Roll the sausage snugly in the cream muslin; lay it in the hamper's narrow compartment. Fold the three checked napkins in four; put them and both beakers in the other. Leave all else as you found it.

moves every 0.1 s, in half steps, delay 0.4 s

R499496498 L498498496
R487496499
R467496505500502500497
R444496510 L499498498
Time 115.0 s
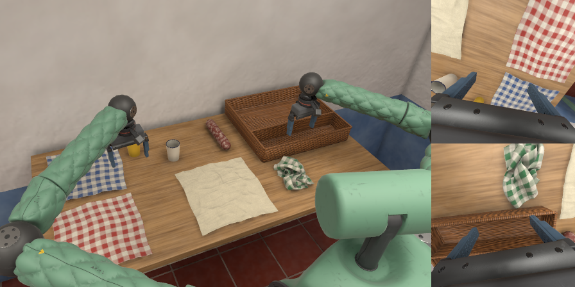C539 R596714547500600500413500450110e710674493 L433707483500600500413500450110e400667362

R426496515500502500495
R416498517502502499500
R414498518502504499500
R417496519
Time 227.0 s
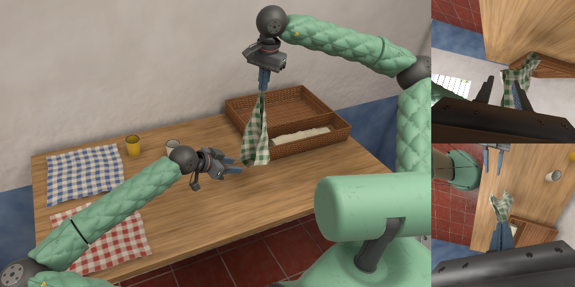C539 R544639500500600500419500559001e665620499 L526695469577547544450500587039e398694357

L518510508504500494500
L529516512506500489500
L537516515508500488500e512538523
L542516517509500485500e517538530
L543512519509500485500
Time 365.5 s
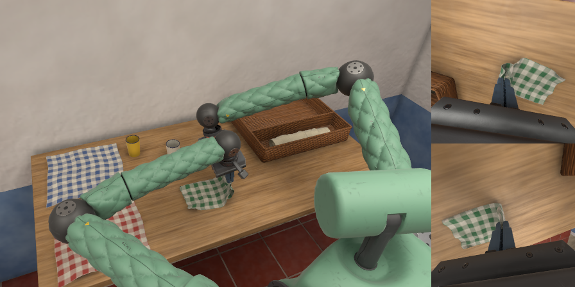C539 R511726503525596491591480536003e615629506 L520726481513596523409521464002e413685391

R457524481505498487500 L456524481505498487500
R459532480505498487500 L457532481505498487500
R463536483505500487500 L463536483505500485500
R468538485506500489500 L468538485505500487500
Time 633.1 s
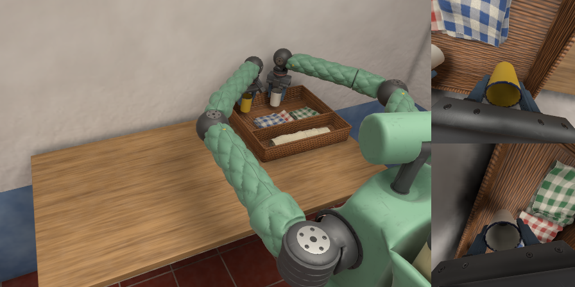C539 R583731637499600499590500456057e690677566 L544731622493599516409500460056e506675492

R498514496 L500514496
R498508496 L498510496
R499506498 L498508496
R499502498
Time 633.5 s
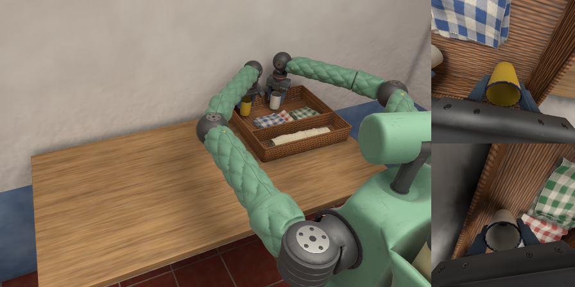C539 R584736637499600499590500456057e690678566 L544736622493598516409500460056e506678492

R500502496 L501500497
R500498496
hold
hold
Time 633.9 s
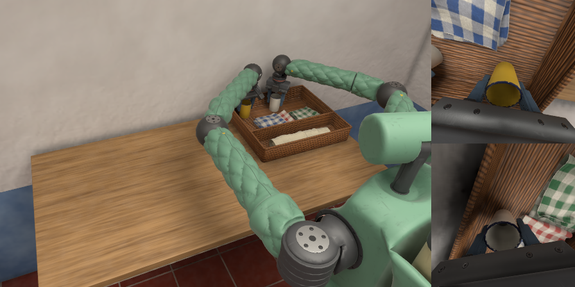C539 R583739637499600499590500456057e690679566 L544739622493599516409500460056e506679492

R499496498500500500516 L498498496500500500516
hold
hold
hold
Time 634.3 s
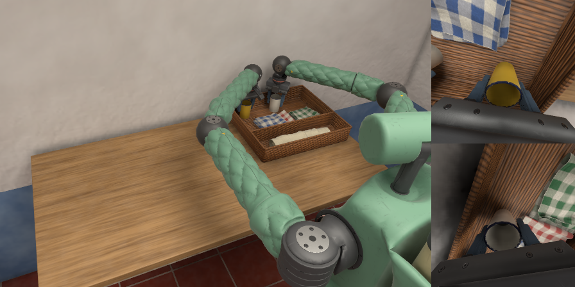C539 R583739637499600499590500456057e690679566 L544739622493598516408500460056e506680492

hold
hold
hold
hold
L498496494
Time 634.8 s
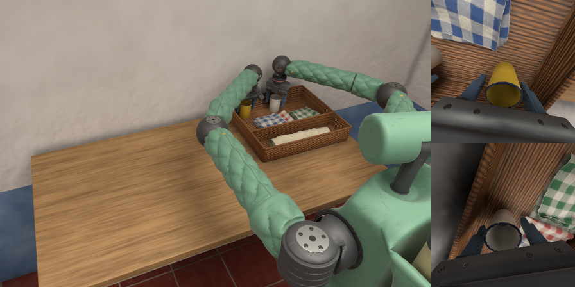C539 R583739637499600499590500456073e690679566 L544739622493599516408500460072e506680492

hold
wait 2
R498492496 L500492496
R498486496 L500486496
R498480496 L500480496
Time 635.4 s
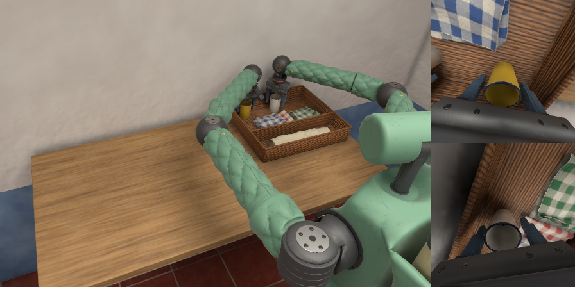C539 R583739637499600499590500456073e690679566 L543739622493599516409500460072e505680492

R501476497e480506504 L500476496e524496512
R501474497e477498503 L499474498
R501472497500500500503 L499472498500500500503
R499468498 L500470496
